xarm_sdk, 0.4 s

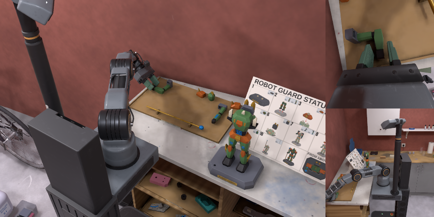R 562 193 41, -8 -82 -57, -100 9 1, 36. Base. Camera -615 -714 1121, 62 45 -64, 56 -83 -4
arm.set_servo_cartesian([562.3, 193.2, 40.8, 178.9, -55.4, -94.0])
arm.set_gripper_position(328)
base.move(0.0, 0.0, 0.0)

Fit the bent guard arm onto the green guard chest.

arm.set_servo_cartesian([561.8, 190.4, 33.8, 179.1, -55.3, -94.0])
base.move(0.1, 0.0, 0.0)
